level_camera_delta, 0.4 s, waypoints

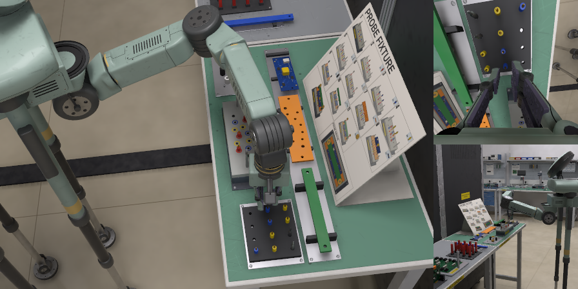R 56 1034 598, 0 100 0, -100 0 4, 20. Camera 1918, -5 81 59, 100 6 0

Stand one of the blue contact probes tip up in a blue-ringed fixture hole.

R501544498499500500500
